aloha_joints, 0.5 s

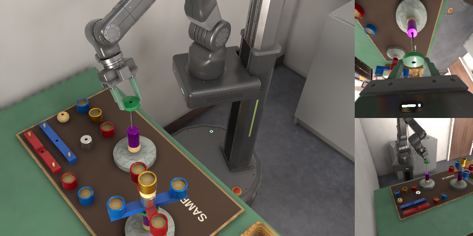R joints -32 27 87 33 68 79, 408 288 280, -25 43 -87, -87 -50 0, 57. Torso joints 489. Base. Camera 516 1183 1147, -19 -66 -73, -97 26 2
[-0.564, 0.463, 1.521, 0.569, 1.195, 1.387, 0.51, 0.489, 0.000, 0.000, 0.000]

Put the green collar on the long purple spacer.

[-0.565, 0.479, 1.535, 0.575, 1.171, 1.370, 0.42, 0.489, 0.000, 0.000, 0.000]
